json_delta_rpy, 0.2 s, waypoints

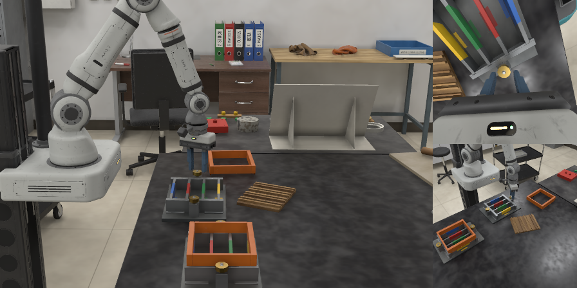R 435 122 80, 0 0 -100, -91 41 0, 38. Base. Camera 543 -1612 719, -3 95 -31, 100 3 1

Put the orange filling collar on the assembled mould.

{"arm": {"position": {"x": 7.7, "y": 38.9, "z": 21.1}, "rotation": {"roll": -0.1, "pitch": 0.4, "yaw": 3.8}}, "base": {"forward": 0.1, "left": 0.0, "turn_left": 0.0}}
